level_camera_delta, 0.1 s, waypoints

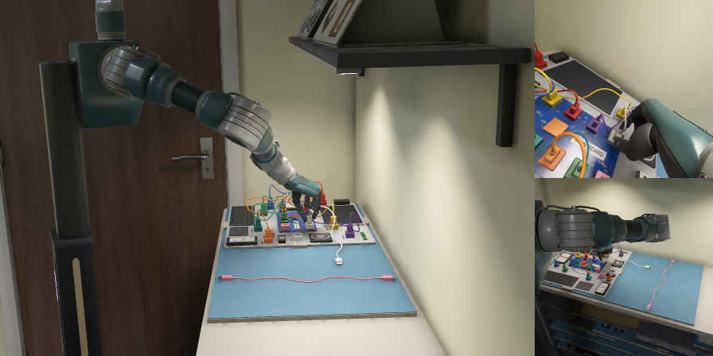R 104 527 1781, 6 99 13, 100 -7 5, 4, tips 16 33 124, 16 60 125, 7 45 62, -10 43 56, -22 42 51. Camera 593, -1 23 97, 100 3 0

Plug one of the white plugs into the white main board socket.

R500498500499500501496t500502500i501497500m500499503r500499502l501499502
